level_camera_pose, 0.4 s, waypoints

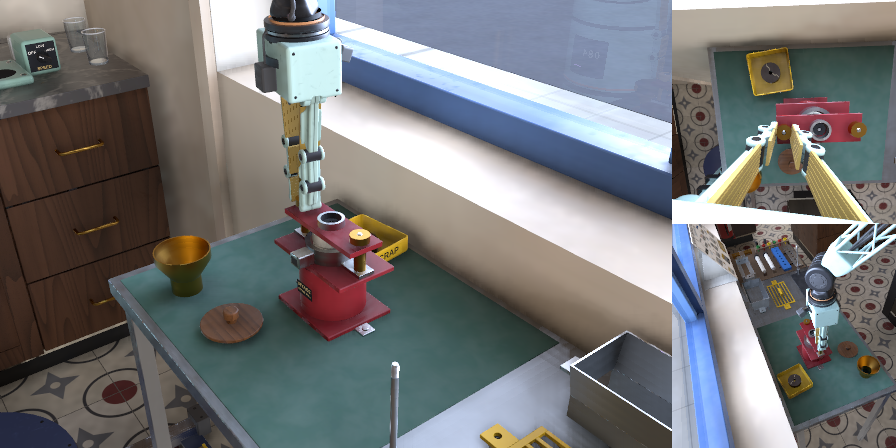R -59 499 989, 0 100 0, 44 0 -90, 27. Base. Camera 677, -1 49 87, 100 2 0
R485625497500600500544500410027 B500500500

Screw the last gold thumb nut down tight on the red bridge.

R485625497500600500503500400039
